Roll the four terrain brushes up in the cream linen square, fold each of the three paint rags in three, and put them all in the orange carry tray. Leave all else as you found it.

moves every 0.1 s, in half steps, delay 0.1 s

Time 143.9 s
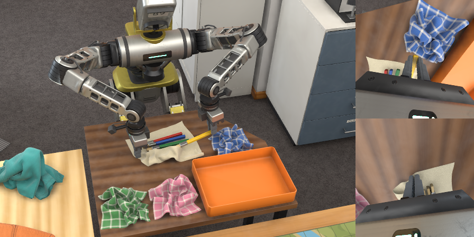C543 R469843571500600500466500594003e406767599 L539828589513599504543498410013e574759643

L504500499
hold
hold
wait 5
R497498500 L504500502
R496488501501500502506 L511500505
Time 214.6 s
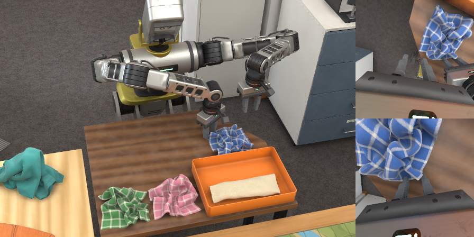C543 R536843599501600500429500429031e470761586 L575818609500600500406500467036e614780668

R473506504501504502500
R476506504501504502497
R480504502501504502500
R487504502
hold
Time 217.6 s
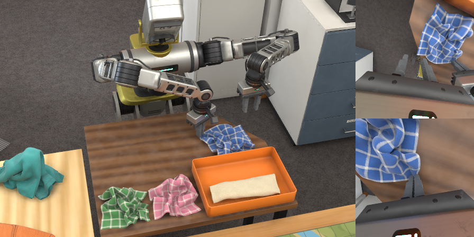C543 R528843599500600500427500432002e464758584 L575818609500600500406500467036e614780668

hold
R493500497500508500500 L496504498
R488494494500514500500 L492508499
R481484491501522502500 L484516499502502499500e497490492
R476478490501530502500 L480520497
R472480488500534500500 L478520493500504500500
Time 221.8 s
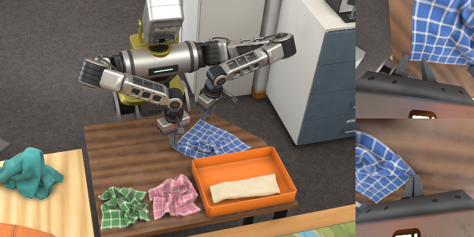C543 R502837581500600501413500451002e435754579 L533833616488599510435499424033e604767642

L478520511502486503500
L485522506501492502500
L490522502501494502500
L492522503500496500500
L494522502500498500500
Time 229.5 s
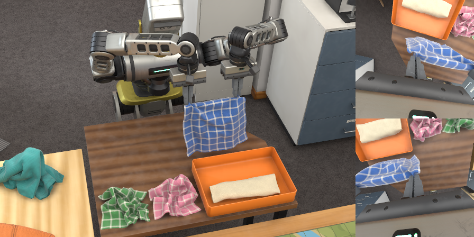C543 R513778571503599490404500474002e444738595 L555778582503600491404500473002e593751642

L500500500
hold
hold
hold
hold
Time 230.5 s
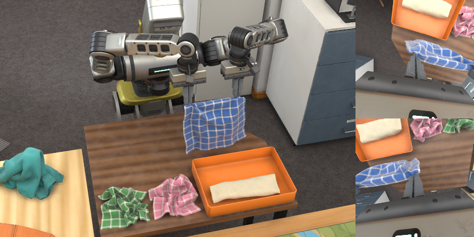C543 R513778571503599490404500474002e444738595 L555778582503600491404500473002e593751642

hold
hold
hold
hold
hold
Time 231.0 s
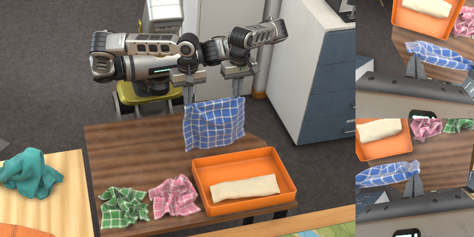C543 R513778571503599490404500474002e444738595 L555778582503600491404500473002e593751642

hold
hold
hold
hold
hold
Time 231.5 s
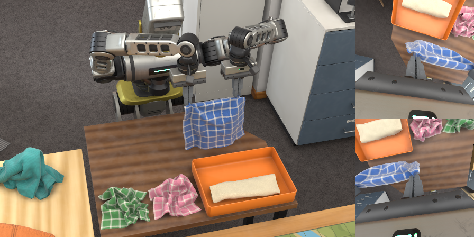C543 R513778571503599490404500474002e444738595 L555778582503600491404500473002e593751642

hold
hold
hold
hold
hold
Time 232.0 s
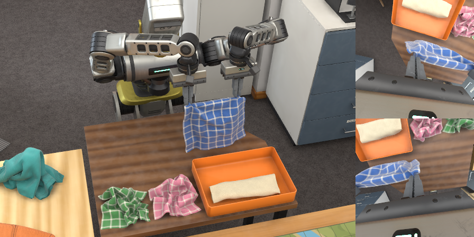C543 R513778571503599490404500474002e444738595 L555778582503600491404500473002e593751642

hold
hold
hold
hold
hold
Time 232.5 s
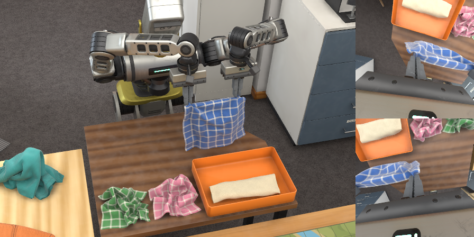C543 R513778571503599490404500474002e444738595 L555778582503600491404500473002e593751642

hold
hold
hold
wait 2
R503504493 L503504493
R504508485501500502500 L504508485
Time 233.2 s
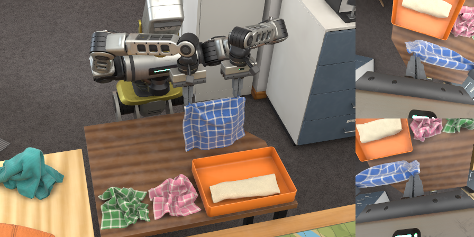C543 R513778571503599490404500474002e444738595 L555778582503600491404500473002e593751642

R505514479 L505514479503502500500
R506520477503500500500 L507520478
R505524482503500500500 L506522484503500500500
R504524488503502500500 L504524488503500500500
R500526497503502500500 L502526496503500500500
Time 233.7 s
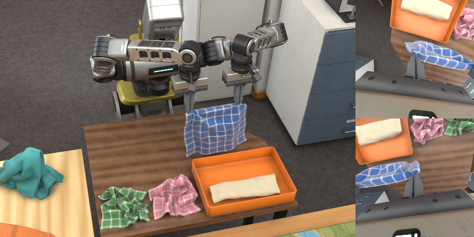C543 R514782566502600492404500473002e446741592 L557782578502600493404500473002e592753638

R498528504503500500500 L499528506504500502500
R495528513503500500500e492500499 L496528515
R494528523503500500500e490496502 L493528522503500500500
R491524533503500500500 L490526531503502500500
R489522537504500502500 L489522537504500502500
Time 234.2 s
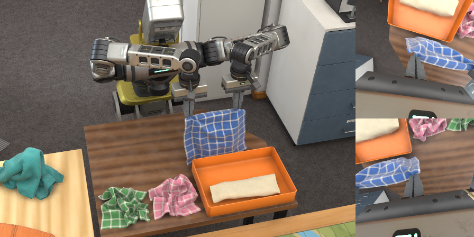C543 R514790568501600495404500474002e444742591 L556790580501600495404500473002e595756639

R489522540 L489522540504500502500e515504521
R490522539506500501500 L490524539e512502521
R489524537 L490526539506500501500
R491528536506500501500 L491528536
R491530533 L491530533504502502500
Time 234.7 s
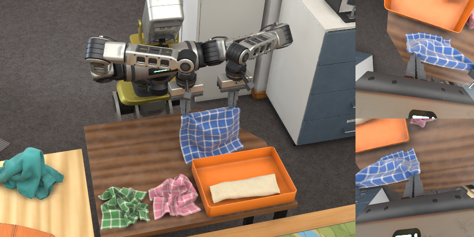C543 R511796579500600498404500473002e440741591 L553796590500600498404500473002e599758644

R491532533 L491530533503502500500
R492532530e493496505 L490532531
R492530527e495494506 L491530529
R493524522 L495524521
R496518515 L498516514
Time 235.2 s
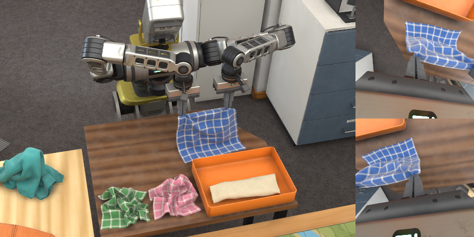C543 R509805587500600500404500473002e437741592 L551805599500600500404500473002e603761647

L497508507
hold
R500500500 L500500500
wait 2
R502506496 L502506496
R505514489 L505514489
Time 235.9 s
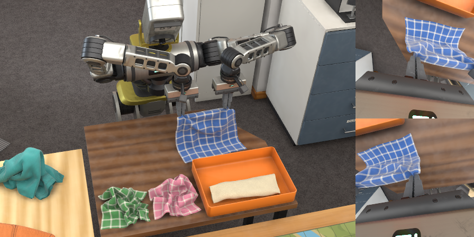C543 R508807589500600500404500473002e437741591 L550807600500600501404500473002e603762648

R507524483 L509524481
R510530476 L511532478
R512532472 L512532472e500508490
R513530469 L511530470
R511528470 L513528469
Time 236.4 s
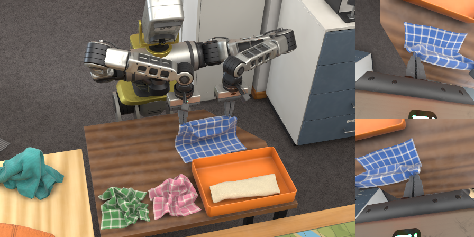C543 R510813584500600500404500473002e440744588 L553813595500600501404500474002e604765646

R513528469500502500500 L513528469
R513526466 L513526466
R512524465e518514490 L513524466
R514524464 L512524465
R515522465 L514522464
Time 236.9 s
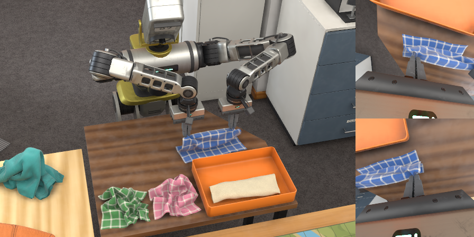C543 R514821575500600500403500474002e444749584 L556821587500600501404500473002e603768641

R514522464 L515522462
R514518464 L514518464
R511514470 L509514471
R507508478 L508508480
R503504490 L505504489
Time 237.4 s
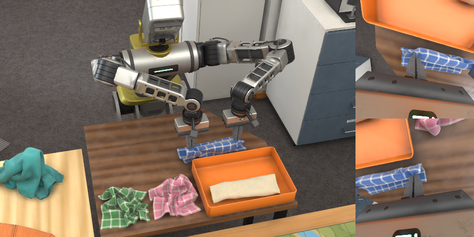C543 R517826566500600500403500474002e449755581 L560826577500600501404500473002e602770636

Le497494500
hold
hold
hold
hold
L498502501
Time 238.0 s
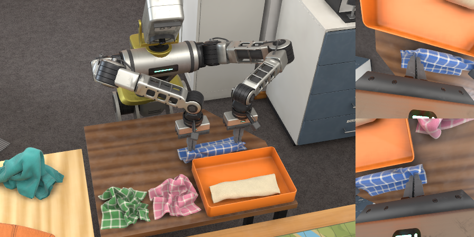C543 R518827565500600500403500474002e449755580 L560826576500600501404500473002e601770635

R500506503 L499506506
R497512507500498500500 L497512510500498500500
R496522515 L495520518
R493528522500498500500 L493526525500498500500
R493528525500496500500 L494528529500496500500
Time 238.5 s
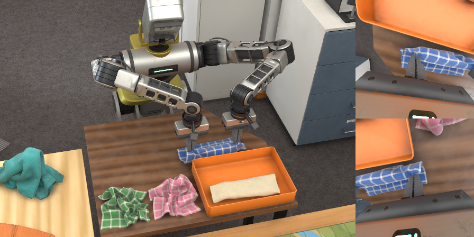C543 R517830567500600500404500473002e449756580 L559830579500600500404500472002e602771636

R493524525e500496503 L492524530
R494520526500498500500e498494504 L491520533501498502500
R494516529500496500500e498494504 L490518534501496502500
R492514530e497494502 L490516534500496500500
R490514531500498500500e497494502 L491512536
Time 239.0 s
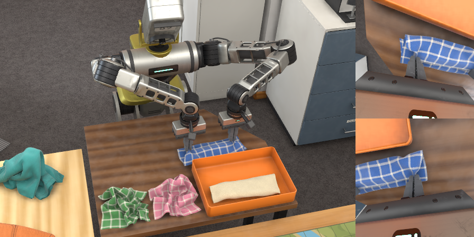C543 R515836574500600500405500469002e448755581 L557836588499600501405500469002e605773640

R492510527500498500500e498494504 L492508530500498500500
R495504518e498496504 L495506521
R499502508e498498501 L497502510
hold
hold
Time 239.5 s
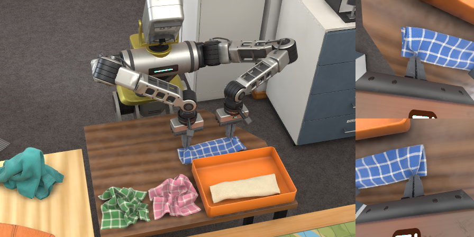C543 R514838579500600500405500468002e448754581 L555837593500600500405500467002e607774643

hold
R493500497500500500516 L507500503500500500516
R487500495500500500528 L513500505500500500528
R484500494 L515500504
R488500496500500500504 L512500504500500500504
R493500497 L510500503
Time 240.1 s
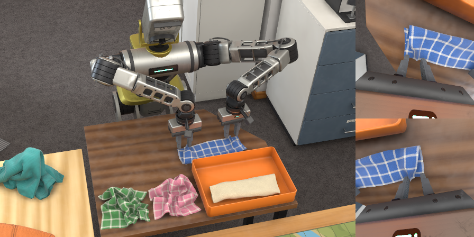C543 R511838578500600500405500468030e446754581 L557837594500600500405500467030e608774645

R496498498 L506500501
R496492498 L502494499
R499488498 L502488499
R500490500 L500490500
hold
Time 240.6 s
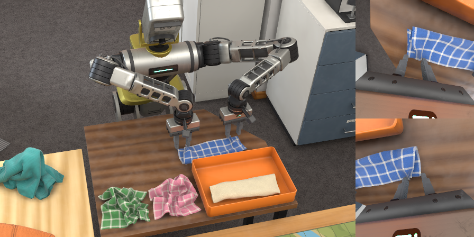C543 R510836578500600500405500468034e444753581 L559836594500600500405500467034e608775646

R500500500
hold
R500502500
R502510499502500499500 L500508500
R503516500 L499516498500500503500
R503520500500500497500 L497520500
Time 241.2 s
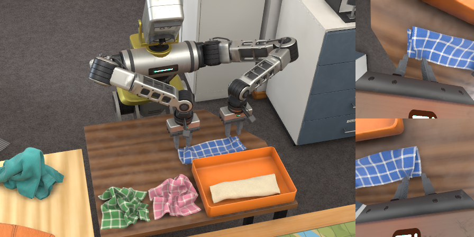C543 R510837578500600501405501468034e444754581 L559837594499600500405500467034e608775646

R503520500500498497500 L497520500500500503500
R502520499502500496500 L499520498498500504500
R502518499e502504499 L499520498e501502502
R501512502
hold
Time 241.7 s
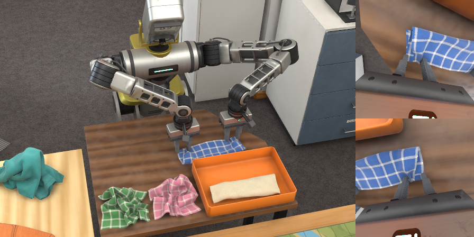C543 R511842578503600501405503468034e444756579 L558842594497600499406497467034e609777646

L500500500
hold
R500502500
L500504500
L500506500
R500504500 L500508500
R500504500500500500495 L500508500500500500494
R503504500 L497506500
R504504502502500499494 L494506499501500502494
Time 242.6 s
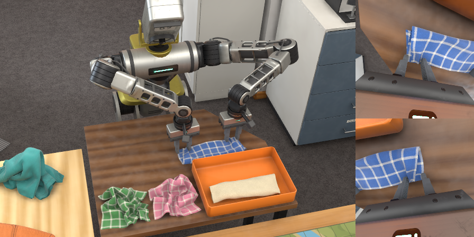C543 R511842578503600501405503468029e445756579 L558842594497600499406497467029e609777646

R506504501 L494506499
R506504501500500500494 L494506499501500502494
R507506503 L493506497
R506506501500500500494 L493506497501500502494
R506506501 L493506497
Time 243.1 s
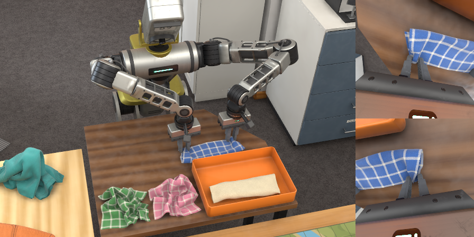C543 R512842578503600501405503468017e446756579 L557842593497600499406497467017e608776645

R506506501502500499496 L494506499500500500496
R507506503 L494506499
L494506499500500500495
R507506503 L494506499501500502495
L494506499
